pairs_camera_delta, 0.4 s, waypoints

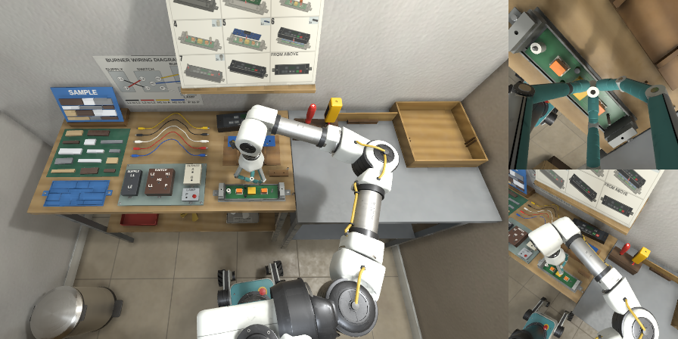R -10 36 960, 0 43 90, 94 -30 15, 10, tips 0 -12 198, 9 5 199, -11 6 199. Camera 953, 0 -44 -90

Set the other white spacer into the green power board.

position x=+78 y=+28 z=-11 rotation rx=-0.4 ry=+0.3 rz=-0.2 grip=-10 thumb thumb_x=+0 thumb_y=+8 thumb_z=-3 index index_x=-13 index_y=-7 index_z=-5 middle middle_x=+13 middle_y=-8 middle_z=-5
